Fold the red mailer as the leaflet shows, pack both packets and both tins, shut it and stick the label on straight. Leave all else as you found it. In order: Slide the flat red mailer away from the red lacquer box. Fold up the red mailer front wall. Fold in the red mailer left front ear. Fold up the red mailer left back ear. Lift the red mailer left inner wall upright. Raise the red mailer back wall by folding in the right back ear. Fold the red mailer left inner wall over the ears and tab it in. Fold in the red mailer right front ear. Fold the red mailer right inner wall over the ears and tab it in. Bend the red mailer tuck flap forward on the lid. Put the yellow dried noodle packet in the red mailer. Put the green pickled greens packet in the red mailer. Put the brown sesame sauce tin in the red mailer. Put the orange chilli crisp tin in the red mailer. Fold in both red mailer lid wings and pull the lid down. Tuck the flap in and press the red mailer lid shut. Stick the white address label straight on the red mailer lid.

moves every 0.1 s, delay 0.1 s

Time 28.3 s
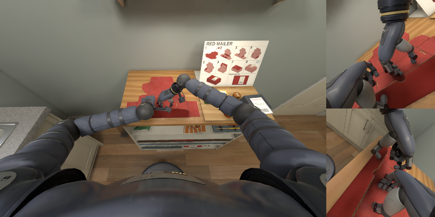C557 R504653353509600501400509498040t515519625i521572625m504575625r488576622l473578609e581598304 L483647347500598517501517402032t516486608i516421609m506456574r490460566l478461560e405606291 E500557

L499508513
Ri500514501 L499506508
Ri500515501 Lt500498500
hold
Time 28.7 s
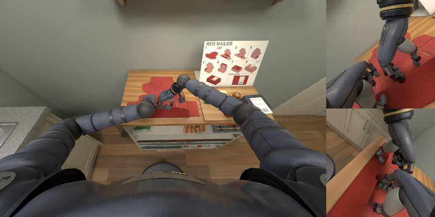C557 R504653353509600501400509498041t515519625i520573625m504576625r488576622l473578609e581598305 L483648350500599517501517401032t515485607i516421609m506456574r490460566l478461560e406606292 E500557

Ri501515501
L498505507
Ri501516501 Lt500498501
L497505507
Rm500502502 L496505507t501498501
Ri501517501 L496505506
L496505506
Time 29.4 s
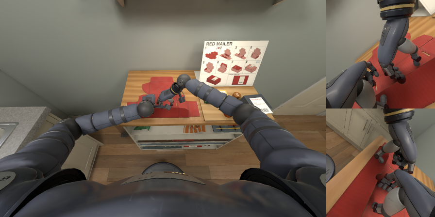C557 R504653353509600501400509498041t515519625i521574625m504576625r488576622l473578609e581598305 L483648350500599517501517401032t516486608i516421609m506456574r490460566l478461560e405606292 E500557

Rm499501501 L495506506
L495506506t499497500
L495506506
Ri501517500 L494506506t497496500
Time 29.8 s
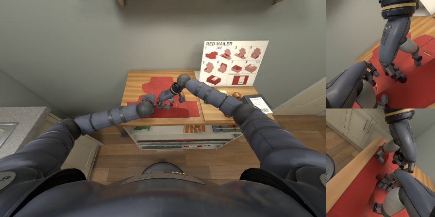C557 R504653353509600501400509498041t515519625i521574625m504576625r488576622l473578609e581598305 L482648350500599517501517401033t517486608i516421609m506456574r490460566l478461560e405606292 E500557

hold
Ri502517500m500500501 L494506505
Rm500499501 Lt496496501
Ri502516501 L494505505
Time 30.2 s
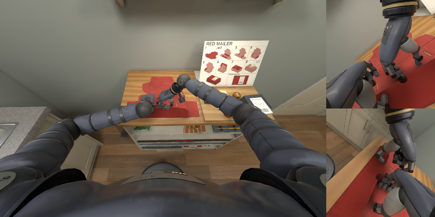C557 R504653353509600501400509498042t515519625i521576625m504577625r488576622l473578609e581598304 L481648350500599517501517401032t518486608i516421609m506456574r490460566l478461560e404605291 E500557

Rm500498501 L494505505t496496501
L494506505t496496500
L494506504
Ri501515501m499498501 L493506504t496496500
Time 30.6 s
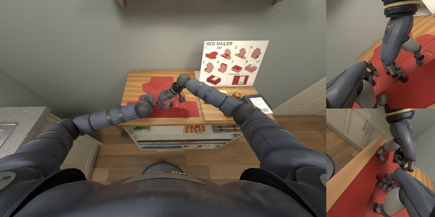C557 R504653353509600501400509499043t515519625i521576625m504577625r488576622l473578609e581598304 L481648350500599517501517402032t516486608i516421609m506456574r490460566l478461560e403605291 E500557

Rm499497501
Ri501515501 L494506505
L494506505
Rm500498500 L494506504
